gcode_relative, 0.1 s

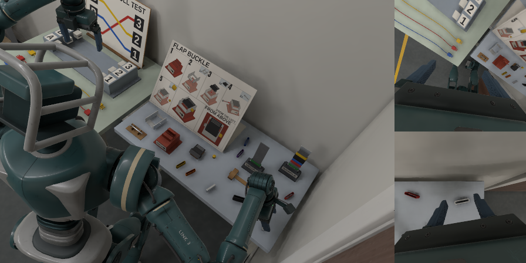R 159 -638 65, -8 -42 -91, -99 17 1, 62. L 433 145 361, 0 0 -100, 0 -100 0, 110. Base. Camera -277 -399 1011, 60 9 -80, 28 -95 11

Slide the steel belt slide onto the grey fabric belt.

T1 G91 G1 X0.0 Y0.3 Z-8.8
